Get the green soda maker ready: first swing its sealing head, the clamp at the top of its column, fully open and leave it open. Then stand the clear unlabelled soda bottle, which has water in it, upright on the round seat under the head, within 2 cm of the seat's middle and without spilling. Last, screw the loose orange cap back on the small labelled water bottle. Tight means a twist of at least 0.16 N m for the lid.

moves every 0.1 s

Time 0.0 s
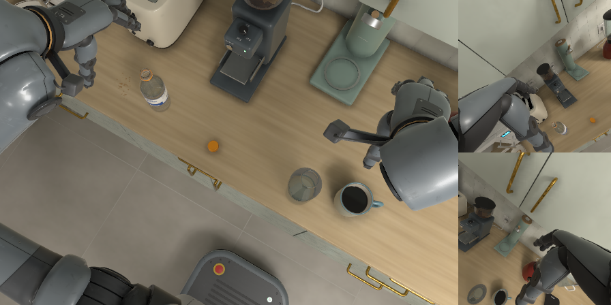C577 R554653294501600500550500587096t517487622i529606624m506607625r482607621e600635212 L448657327500600501450501413096t517513622i529394624m506393625r482393621e381667261

hold
R500502500 L500502500
R500507500e500508500 L500507500e500508500
R500515500e500516500 L500515500e500515500
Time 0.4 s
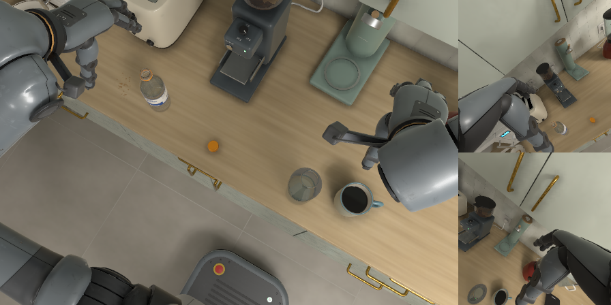C577 R554655293501600500550500587096t517487622i529606624m506607625r482607621e600636212 L448659326500600501450501413096t517513622i529394623m506393625r482393621e381668261

R500521500e500521500 L500521500e500521500
R500526500e501523499 L500526500e499524499
R501527500e501524499 L500527500e499525499
R500524500e501523500 L500524500e500524500
